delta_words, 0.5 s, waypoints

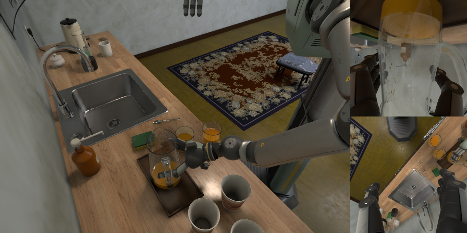R 66 221 816, 0 100 0, -24 0 -97, 126, tips 0 -75 145, 23 74 147, 0 74 147, -23 74 147. L -64 597 411, -93 37 9, -10 0 -99, 102, tips 0 59 146, 23 -63 147, 0 -60 146, -23 -57 147. Camera 716, -3 69 72, 100 5 0

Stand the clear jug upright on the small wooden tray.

R right 0 tipaway 0 L right 1 down 2 tipaway 0 open 3t500501500i500498500m500498500r500498500
